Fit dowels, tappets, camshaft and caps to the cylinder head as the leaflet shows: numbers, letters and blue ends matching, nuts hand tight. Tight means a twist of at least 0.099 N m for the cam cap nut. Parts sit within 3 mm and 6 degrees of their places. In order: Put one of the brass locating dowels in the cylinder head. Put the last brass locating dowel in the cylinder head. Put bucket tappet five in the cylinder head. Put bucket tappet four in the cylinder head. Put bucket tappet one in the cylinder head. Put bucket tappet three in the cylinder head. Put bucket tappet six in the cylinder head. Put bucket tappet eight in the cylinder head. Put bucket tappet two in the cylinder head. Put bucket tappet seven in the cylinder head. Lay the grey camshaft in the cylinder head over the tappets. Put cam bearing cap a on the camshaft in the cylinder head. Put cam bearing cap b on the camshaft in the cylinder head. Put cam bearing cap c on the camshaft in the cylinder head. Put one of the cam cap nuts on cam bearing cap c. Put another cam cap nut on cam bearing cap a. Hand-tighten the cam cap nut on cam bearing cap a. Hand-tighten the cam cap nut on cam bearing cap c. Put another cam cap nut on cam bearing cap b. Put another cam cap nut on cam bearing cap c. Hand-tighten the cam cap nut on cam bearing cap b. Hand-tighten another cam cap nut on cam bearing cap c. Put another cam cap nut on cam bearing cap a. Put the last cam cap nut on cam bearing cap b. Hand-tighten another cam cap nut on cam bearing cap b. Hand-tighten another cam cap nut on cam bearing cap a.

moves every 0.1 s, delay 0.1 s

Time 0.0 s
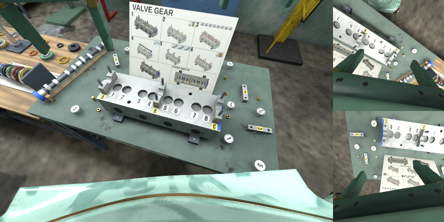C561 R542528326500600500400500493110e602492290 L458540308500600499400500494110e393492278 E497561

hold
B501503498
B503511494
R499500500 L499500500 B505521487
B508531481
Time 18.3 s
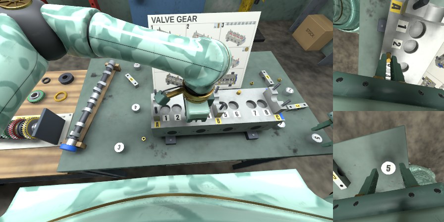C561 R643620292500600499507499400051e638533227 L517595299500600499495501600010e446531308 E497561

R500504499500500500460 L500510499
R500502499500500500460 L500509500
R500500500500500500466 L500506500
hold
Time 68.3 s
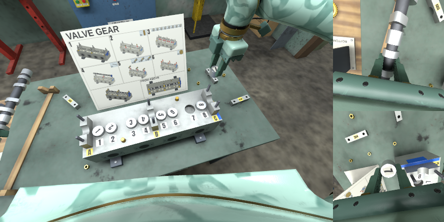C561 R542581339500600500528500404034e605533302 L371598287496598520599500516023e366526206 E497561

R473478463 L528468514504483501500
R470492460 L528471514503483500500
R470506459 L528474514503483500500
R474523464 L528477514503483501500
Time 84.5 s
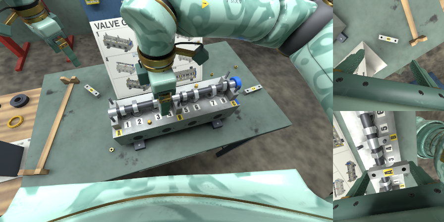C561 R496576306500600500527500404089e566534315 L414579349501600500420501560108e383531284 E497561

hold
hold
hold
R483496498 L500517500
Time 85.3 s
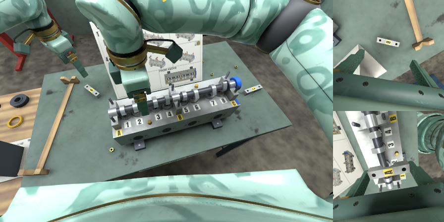C561 R481574304501600500527500404089e554532315 L413594349501600499420501560108e383538284 E497561

R452502495 L501547499501500501500
R457507495 L500542499
R467511497 L499534499
R482508498 L500519499
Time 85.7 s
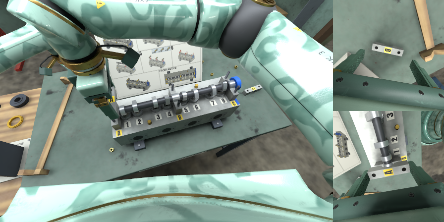C561 R461576302501600500528500404089e534531311 L413614349500600499420500560108e385547283 E497561

L501506499
hold
hold
hold
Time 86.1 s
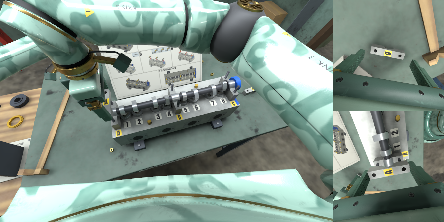C561 R458577302500600500527500404089e530532309 L413617349500600500420500561108e385550283 E497561

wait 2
L499499499
hold
L500500500
hold
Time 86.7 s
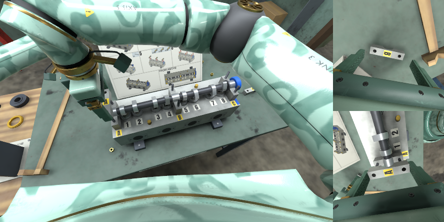C561 R458577302500600500527500404089e530532309 L413617349500600500420500561108e385550283 E497561

hold
R500501500 L501507498
R499504500501499501500 L502515497
R499505500 L502519498
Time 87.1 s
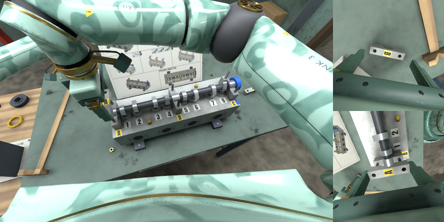C561 R458578302500600500527500404089e530533310 L413618349500600500420500561108e385551283 E497561

R500506500 L501518499
R500508499 L500512499
R500511499 L500505500500500500460
R501514499 L501501500500500500460
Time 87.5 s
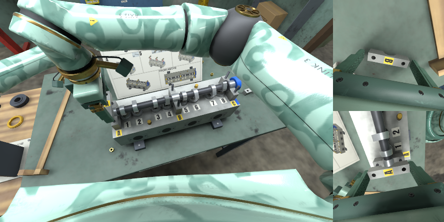C561 R458581302499600501528501404089e530535309 L413625348500600500420500561108e387554283 E497561

R500516499 L501500499500500500460
R500512500 L500500499500500500490
R500508499 L500500499500500500490
L500500499500500500490
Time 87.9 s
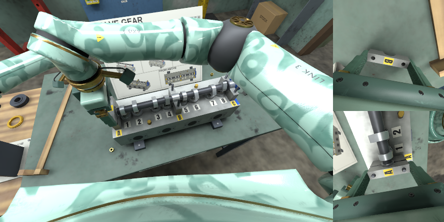C561 R458587302499600501528501404089e531539309 L413626348500600500420500561089e387554283 E497561

hold
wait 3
R500501500500500500513 L500500500
hold
hold
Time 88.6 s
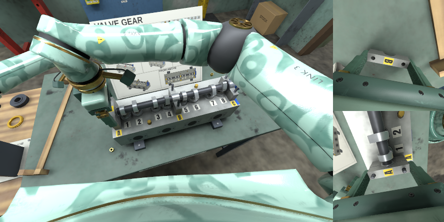C561 R458588302499600501528501404100e530539309 L413626348500600500420500561089e387554283 E497561

hold
R500495499 L500493499
R500488499 L500482499
R506479504500498500500 L505468498500501500500
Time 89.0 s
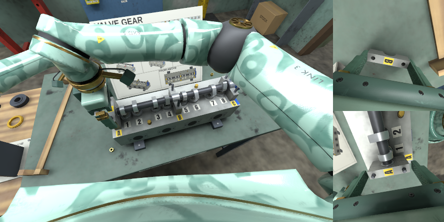C561 R458587302499600501528501404102e531539309 L413624348500600500420500561089e387554283 E497561

R516471513500495500500 L515457495500503500500
R527472523500490500500 L526455491500505500500
R536480530500486500500 L536459488500507500500
R542488533500485499500e541490510 L541464486499508500500
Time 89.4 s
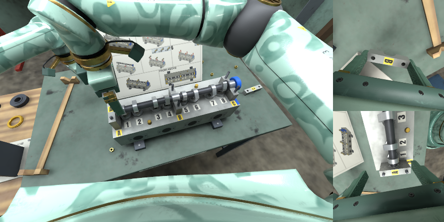C561 R466576309499600501538501408102e537531312 L421607345500600501424499565089e384547283 E497561

R544493533500484499500 L544468485499509500500
R545495532500483499500 L547470484499510500500
R547497531500483499500 L548471483500510500500
R548499529500484500506 L548473482500509500500
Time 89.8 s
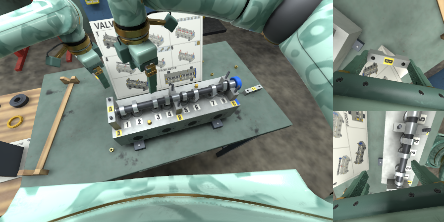C561 R485573324499600500560501420102e555527315 L440594339499600500433500574089e387540287 E497561

R548501527500483500500 L549475482499509499500
R549503526500483499500 L550477483499510499500
R550503524500483499500 L551478483500510500500
R551504522500483499500 L551479482500510500500
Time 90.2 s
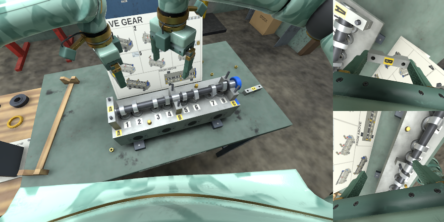C561 R506574335499600500578501437108e573525314 L460584332500600500444500583089e396533295 E497561

R551505520501483500500 L551481481500510500500
R551507518501483500500 L551483481500510500500
R552508516500483499500 L551485482500511499500
R553509514500483499500 L552488482500511499500
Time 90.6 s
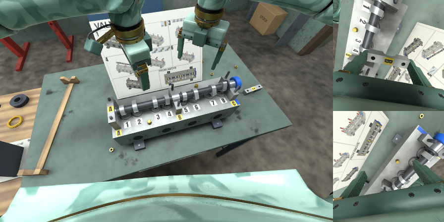C561 R528576344499600500591501460108e590524309 L482576324499600500457499590089e411526303 E497561

R553510512500483499500 L552493481500510499500
R553511510500483500500 L547502483500509500500
R553512509500483500500 L537513487500507500500e534514506
R553515507501484499500 L523516492500505499500e520516503
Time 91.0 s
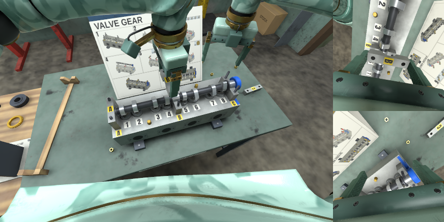C561 R551581349499600500599501484108e604525302 L503575317499600500470500596089e430522307 E497561

R552516505501484499500 L509509496e508509501
R551517503500484499500 L501502498
R551520502500484499500
R550523501500485500500
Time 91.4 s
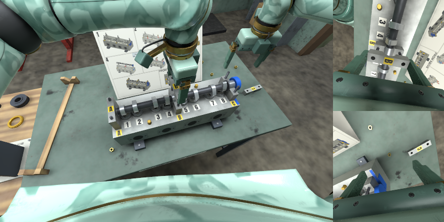C561 R573589352500600500600500508108e614527294 L507579316500600500473500596089e435527308 E497561

R549526499500486500500
R545530497501487500500 L500499500
R541536496501488499500
R533539497500491499500
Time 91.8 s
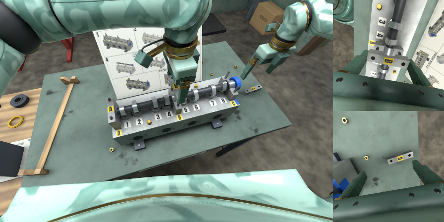C561 R594601352499600500596501529108e621532287 L507579316500600500473500596089e435527308 E497561

R521539498500494500500
R510530498501497500500
R504514499
hold
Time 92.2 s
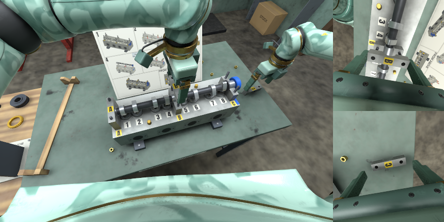C561 R602616351500600500593500537108e622538285 L507579316500600500473500596089e435527308 E497561

hold
hold
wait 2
R498499500
hold
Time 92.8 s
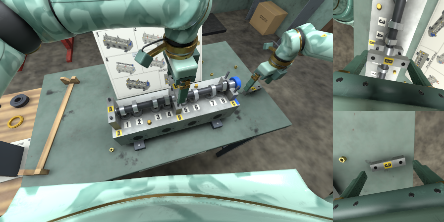C561 R602616351500600501593500536108e622538285 L507579316500600500473500596089e435527308 E497561

hold
hold
R499506500499499500500
R499512500
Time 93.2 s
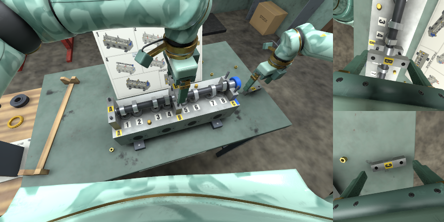C561 R601616351500600501593500536108e622538285 L507579316500600500473500596089e435527308 E497561

R499517500
R499517500
R500512499
R500505500
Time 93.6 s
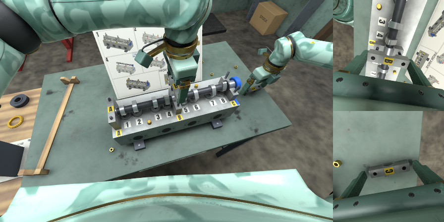C561 R601623351500600499593500537108e620541287 L507579316500600500473500596089e435527308 E497561

hold
R500500499
R500500499500500500460
R500499499500500500460
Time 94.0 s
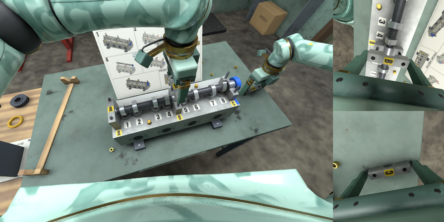C561 R601624351500600500593500537108e620542287 L507579316500600500473500596089e435527308 E497561

R500499500500500500460
R500499500500500500490
R500499499500500500490
R500499499500500500490
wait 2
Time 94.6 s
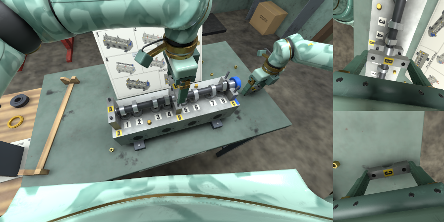C561 R601624351500600499593501537089e620542287 L507579316500600500473500596089e435527308 E497561

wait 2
R499488500
R498476499500502500500
R492464496500508500500
R485456493500515500500
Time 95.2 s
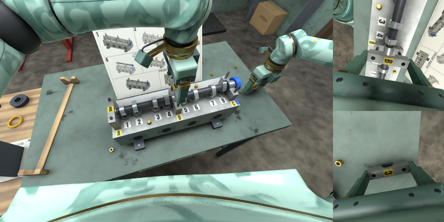C561 R601620351500600500593500536089e621540286 L507579316500600500473500596089e435527308 E497561

R479453490500522499500
R474455488499527500500
R470457487499531500500
R468459486500533500500
